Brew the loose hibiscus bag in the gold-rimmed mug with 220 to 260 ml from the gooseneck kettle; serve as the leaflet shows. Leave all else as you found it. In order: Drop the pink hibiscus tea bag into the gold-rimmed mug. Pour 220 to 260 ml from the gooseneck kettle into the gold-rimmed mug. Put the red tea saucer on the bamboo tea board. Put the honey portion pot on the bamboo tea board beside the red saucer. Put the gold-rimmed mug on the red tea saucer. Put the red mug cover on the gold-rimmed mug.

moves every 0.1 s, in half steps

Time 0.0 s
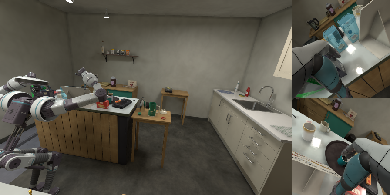C519 R313619674500600500527500596119t521487652i530630654m506630655e386612580 L167643671500600499473499404119t521514652i530370654m506370654e068644606

hold
R500496500 L500498500
R500490500e498502506 L500490500e500492500
R500480498e498498510 L500480500e500482500
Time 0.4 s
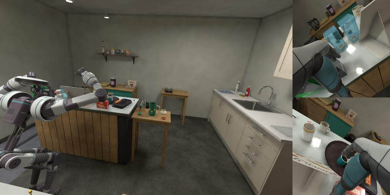C519 R313617674500600500527500596119t521487652i530630654m506630655e385612580 L167642671500600499473499404119t521514652i530370654m506370654e068644606

R498470498e496488508 L500468498e500474500
R500460498e494480508 L500460498e504474506
R500454500e494474508 L500454498e507476512
R500444500e492464506 L500446502502500500500e509474514
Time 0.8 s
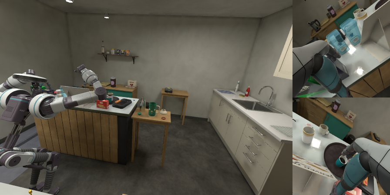C519 R313608674500600500527500596119t521487652i530630654m506630655e384609582 L167633671500600499473499404119t521514652i530370654m506370654e069639607

R500448500e494464504 L500450502e509470512
R500452500e494464502 L500452500e508466508
R500454500502500500500e494462502 L500452498e506464508
R500460500e496466500 L500458500e504466504
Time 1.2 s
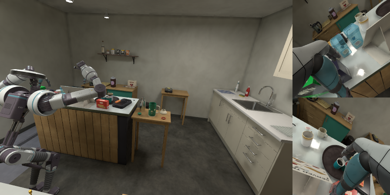C519 R313598674500600501527499596119t521487652i530630654m506630655e383601583 L167622671500600500473500404119t521514652i530370654m506370654e070632609

R500462500e496466500 L500460500e504466502
R500452500e494458500 L502454500e504462504
R500452500e494456500 L500454500e504460504
R500456498e496462500 L500458500e504464504
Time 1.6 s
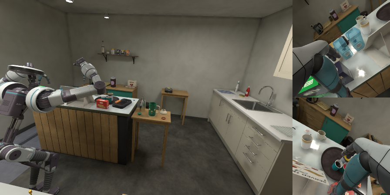C519 R313589674500600501527499596119t521487652i530630654m506630655e382593583 L167613671500600500473500404119t521514652i530370654m506370654e071624610

R500460500e496462500 L500460500e502464500
R500454500e496456498 L500454500e502460500
R500454500e496454496 L500452500e502456498
R498450498e496452496 L500452498e502454498
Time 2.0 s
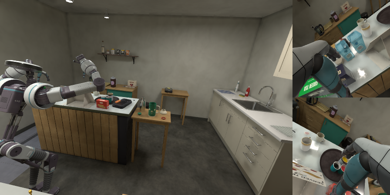C519 R313579673500600501527499596119t521487652i530630654m506630655e381584582 L167604671500600500473500404119t521514652i530370654m506370654e072616611

R498448498e494452496 L500448498e502454498
R500448498502500498500e494450494 L500448500e502452496
R500450500e494450492 L500450500e502452496
R500452500e494450492 L500452500502500500500e500452494
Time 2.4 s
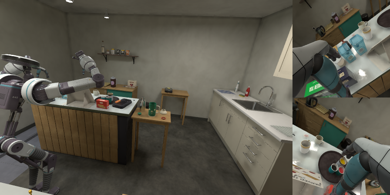C519 R313568673501600501527498596119t521487652i530630654m506630655e380574581 L167593671500600500473500404119t521514652i530370654m506370654e073606610

R500456500e494454490 L500456498e500458492
R500458498e494454490 L500456498e500456492
R500454498e493452488 L500454500e502454492
R500454500e493450486 L500454500e502454492
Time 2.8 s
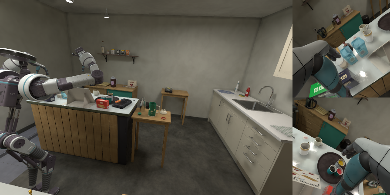C519 R313559673501600501527498596119t521487652i530630654m506630655e379564579 L167584671500600501473501404119t521514652i530370654m506370654e073597609

R500460502e491452486 L502460500e502456490
R500470502498500500500e491456482 L502468502e501456484
R500484504e493464482 L500480502498500500500e499464482
R502494504 L500490502e500478490
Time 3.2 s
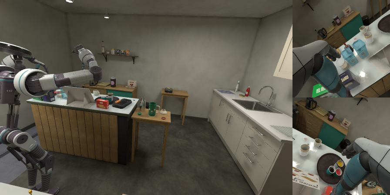C519 R313553673501600500527499596119t521486652i530630654m506630655e377554575 L167578671500600500473500404119t521514652i530370654m506370654e073588606

R502506506498500502500 L500502504498500500500
R502506504 L502504504
hold
hold
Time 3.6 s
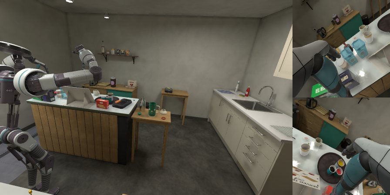C519 R313555675500600499527501596119t521486652i530630654m506630655e377554575 L167579672500600499473499404119t521514652i530370654m506370654e073588606

hold
R500500492498504502500 L512502493
R502510490494508508500 L531512489
R505526482487516517500 L557524487
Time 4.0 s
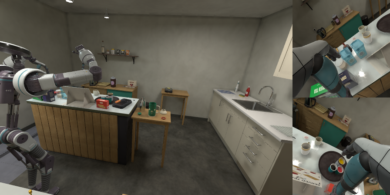C519 R313556672496600496530505595119t521486652i530630654m506630655e377555575 L171581670501600499473499404119t521514652i530370654m506370654e075589608

R509538474483524525500 L577534481
R512544466479530529500 L593540476502500500500e544512552
R512546462477532531500 L597542474e546504554
R506544460475532531500e517510471 L591538472e546494552
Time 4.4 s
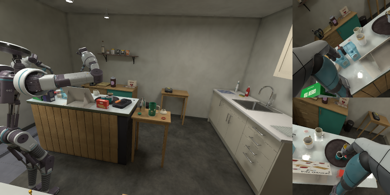C519 R314566665473595485547526584119t521486652i530630654m506630654e379559571 L190589665500600500474500404119t521514652i530370654m506370654e084592619

R506546460475532529500e520504465 L583540474e550506552
R504538460475532527500 L563526481e542506540
R502538458473532527500 L543520488e527500525
R500538458471532527500 L520508495e510494510
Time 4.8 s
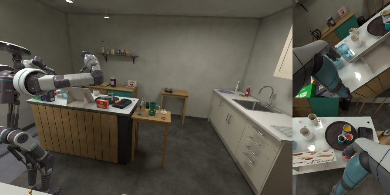C519 R313574656451584477557551565119t521486652i530630654m506630654e383562565 L202595662500600500474500404119t521514652i530370654m506370654e092593628

R502534458471532527500 L506502498
R500534458471532525500
R498532456471532525500
R494530456471532525500
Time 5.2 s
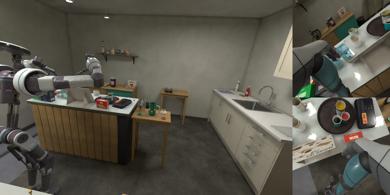C519 R312581647431568476558572538119t521486652i530630654m506630654e386567558 L202595662500600500473500404119t521514652i530370654m506370654e093592628

R490528458469532525500
R488526457469530525500
R486524457469530525500
R482520457469530525500
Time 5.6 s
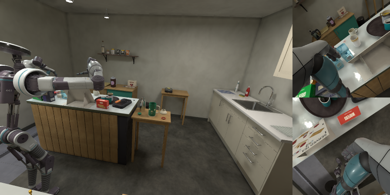C519 R309585638415549481549587508119t521486652i530630654m506630654e389572550 L202595662500600500473500404119t521514652i530370654m506370654e093592628

R478518459469530527500
R472514461469528527500e512512458
R470512463469528529500
R468506465469528529500
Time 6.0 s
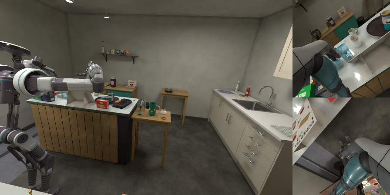C519 R302587631404528492529593479119t521486652i530630654m506630654e392575542 L202595662500600500473500404119t521514652i530370654m506370654e093592628

R465504466471528529500
R463498472471528529500
R461494478471528531500
R461490482473528531500
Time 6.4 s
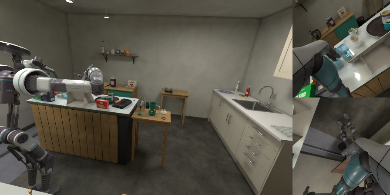C519 R294586626401508508503590456119t521486652i530630654m506630654e393578533 L202595662500600500473500404119t521514652i530370654m506370654e093592628

R461488486473528531500
R462484492473530531500
R464482496473530531500
R468478503473530529500
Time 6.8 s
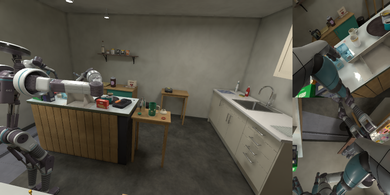C519 R286582625405491530474577441119t521486652i530630654m506630654e394580525 L202595662500600500473500404119t521514652i530370654m506370654e093592628

R472478509473530529500
R473476513473530529500
R475476515473530529500
R481476519473532529500
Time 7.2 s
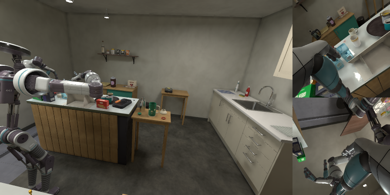C519 R281576629417481552447556436119t521486652i530630654m506630654e395580520 L202595662500600500473500404119t521514652i530370654m506370654e093592628

R487478521473532529500
R491480526473532527500
R495480528473532525500
R497482530471532525500
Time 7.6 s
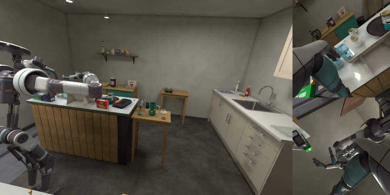C519 R280572636435481574425531442119t521486652i530630654m506630654e395581516 L202595662500600500473500404119t521514652i530370654m506370654e093592628

R499482532471532527500
R503486530471530527500
R509490530471530525500
R513494531469530525500
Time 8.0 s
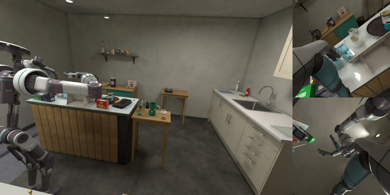C519 R282570643456489589410503456119t521486652i530630654m506630654e395581515 L202595662500600500473500404119t521514652i530370654m506370654e093592628

R515498531469530525500
R517498531469530523500
R519500531469530523500
R519500529469530525500
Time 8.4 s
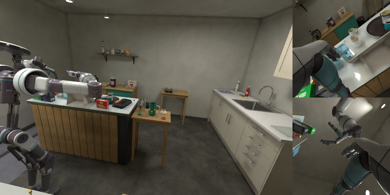C519 R287571650476505597405479478119t521486652i530630654m506630654e395579515 L202595662500600500473500404119t521514652i530370654m506370654e093592628

R519504525467530525500
R521508521467530523500
R523510519467530523500
R523516515467530525500e500482506
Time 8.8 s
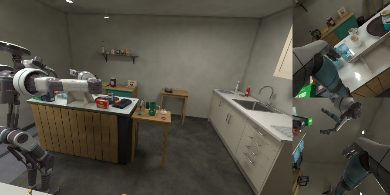C519 R292573654494526596408460505119t521486652i530630654m506630654e395572516 L202595662500600500473500404119t521514652i530370654m506370654e093592628

R525516513467530525500
R525520513467528525500
R525516513469528525500
R524518511467530523500
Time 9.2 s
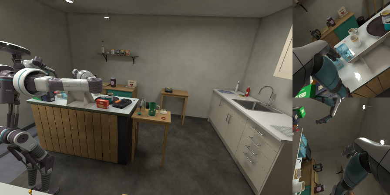C519 R298578656506548587421449534119t521486652i530630654m506630654e395570518 L202595662500600500473500404119t521514652i530370654m506370654e093592628

R522516505467530523500
R520518497469530523500 L500500500
R520518491469530525500
R521518489469532523500
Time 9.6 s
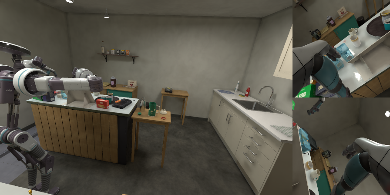C519 R303583655512569572441447561119t521486652i530630654m506630654e395569521 L202595662500600500473500404119t521514652i530370654m506370654e093592628

R521520487469532523500e499484516
R521522487469532523500
R521520487469532523500
R519518483469532523500
